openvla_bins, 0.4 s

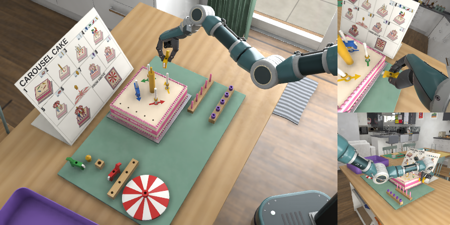R -9 -213 1403, -13 81 58, -93 -31 22, 9, tips 15 34 124, 24 57 126, 7 59 125, -10 42 57, -21 41 52. Base. Camera 1143, 0 -57 -82

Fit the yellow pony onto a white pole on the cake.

127 126 63 127 106 96 0 128 128 128 128 128 128 128 128 128 127 129 128 128 128 128 128 128 128
